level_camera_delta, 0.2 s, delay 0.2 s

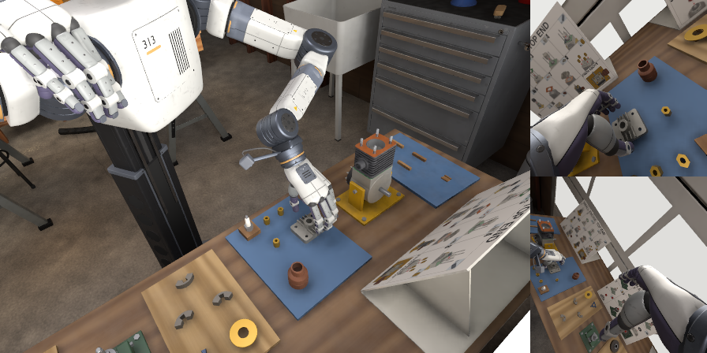R -240 173 363, 0 100 0, 91 0 -41, 96, tips 15 -12 123, 21 106 124, 4 106 125, -13 107 122, -28 104 102. L 36 614 531, 1 100 -2, -60 2 80, 71, tips 15 -4 125, 21 -89 126, 4 -90 125, -13 -91 122, -28 -93 108. Base. Camera 668, -7 67 74, 99 10 0

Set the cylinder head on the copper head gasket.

R500500500 L499527500501499500499t500500500i500500500m500500500r500500500l500500501 B500500500
